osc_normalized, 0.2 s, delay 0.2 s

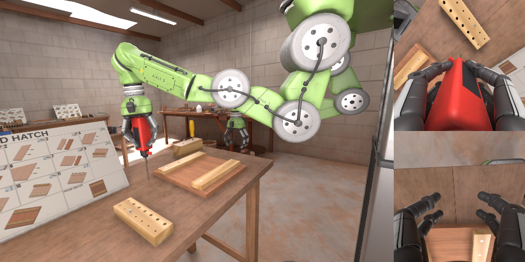R 461 -129 73, 0 0 -100, -100 2 0, 63, tips 19 -39 146, 18 40 146, -18 39 146, -18 -39 146. L 495 409 215, -2 -5 -100, 68 73 -5, 17, tips 22 15 144, 18 -18 145, -18 -16 145, -18 18 145. Base. Camera -10 708 364, 65 -73 -21, -75 -66 -6

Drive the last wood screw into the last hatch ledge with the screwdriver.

[0.000, 0.002, 0.000, 0.000, 0.000, 0.000, -0.01, 0.000, 0.000, 0.000, 0.000, 0.000, 0.000, 0.000, 0.000, 0.000, 0.000, 0.000, 0.000, -0.073, 0.198, -0.033, 0.000, 0.000, 0.000, 0.96, 0.000, 0.000, 0.000, 0.000, 0.000, 0.000, 0.000, 0.000, 0.000, 0.000, 0.000, 0.000, 0.000, 0.000, 0.000]
